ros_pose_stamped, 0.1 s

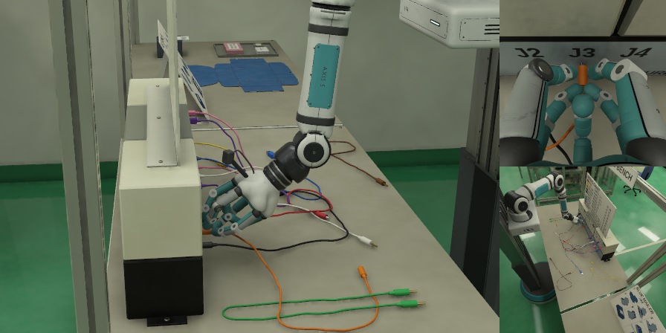R 632 244 68, 76 -1 -65, -53 -58 -62, 21, tips 0 -25 147, 24 -8 146, 5 8 145, 13 -17 93, -8 -1 145. Base. Camera 747 1629 716, -12 -93 -35, -99 13 0
pose: {position: {x: 0.6323, y: 0.2441, z: 0.0679}, orientation: {x: -0.807, y: 0.415, z: -0.375, w: 0.188}}
gripper: {position: 0.0207}
thumb: {thumb_x: 0.0000, thumb_y: -0.0245, thumb_z: 0.1465}
index: {index_x: 0.0236, index_y: -0.0079, index_z: 0.1463}
middle: {middle_x: 0.0053, middle_y: 0.0075, middle_z: 0.1445}
ring: {ring_x: 0.0127, ring_y: -0.0172, ring_z: 0.0933}
little: {little_x: -0.0082, little_y: -0.0013, little_z: 0.1445}
base: {forward: 0.0000, left: 0.0000, turn_left: 0.000}

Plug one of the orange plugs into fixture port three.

pose: {position: {x: 0.6386, y: 0.2447, z: 0.0702}, orientation: {x: -0.806, y: 0.415, z: -0.377, w: 0.190}}
gripper: {position: 0.0057}
thumb: {thumb_x: 0.0000, thumb_y: -0.0247, thumb_z: 0.1473}
index: {index_x: 0.0237, index_y: -0.0081, index_z: 0.1463}
middle: {middle_x: -0.0012, middle_y: -0.0015, middle_z: 0.1380}
ring: {ring_x: 0.0125, ring_y: -0.0173, ring_z: 0.0937}
little: {little_x: 0.0027, little_y: 0.0016, little_z: 0.1380}
base: {forward: 0.0001, left: 0.0000, turn_left: 0.000}
